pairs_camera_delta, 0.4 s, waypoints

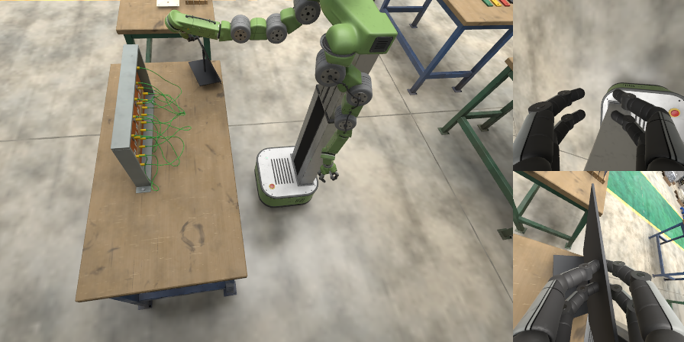R -339 -760 1531, 16 -24 96, 85 -46 -26, 0, tips 19 -3 145, 18 10 147, -18 8 146, -18 -5 145. L 453 42 1747, 21 54 81, -97 22 10, 40, tips 18 28 147, 18 -28 147, -18 -28 147, -18 28 147. Base. Camera 2112, 8 -49 -87

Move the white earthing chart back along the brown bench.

R: position x=+3 y=+2 z=-4 rotation rx=-0.7 ry=+5.1 rz=+9.1 thumb thumb_x=+0 thumb_y=+27 thumb_z=-19 index index_x=+0 index_y=-43 index_z=-33 middle middle_x=+0 middle_y=-41 middle_z=-32 ring ring_x=+0 ring_y=+36 ring_z=-26 | L: position x=+1 y=+0 z=+0 rotation rx=+0.0 ry=-0.3 rz=+0.0 grip=+1 thumb thumb_x=+0 thumb_y=+0 thumb_z=+0 index index_x=+0 index_y=+0 index_z=+0 middle middle_x=+0 middle_y=+0 middle_z=+0 ring ring_x=+0 ring_y=+0 ring_z=+0 | base forward=+0 left=+0 turn_left=+0.0
